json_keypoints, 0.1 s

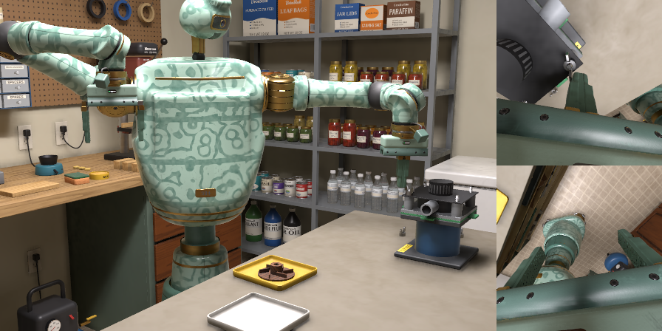R 362 -242 332, 0 0 -100, 0 -100 0, 110. L 405 475 196, -1 -1 -100, -24 -97 1, 0. Base. Camera 1687 -214 493, -96 21 -18, 22 98 0
{"right": {"points": [362.1, -242.0, 452.2, 362.0, -177.0, 332.3, 362.0, -307.0, 332.2]}, "left": {"points": [406.3, 475.8, 316.1, 403.0, 464.8, 196.3, 407.7, 484.2, 196.0]}, "base": [0.0, 0.0, 0.000]}

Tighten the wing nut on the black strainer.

{"right": {"points": [362.4, -242.0, 452.2, 362.3, -177.0, 332.2, 362.3, -307.0, 332.2]}, "left": {"points": [406.9, 476.7, 315.7, 403.6, 465.8, 195.8, 408.3, 485.2, 195.6]}, "base": [0.1, 0.1, 0.000]}
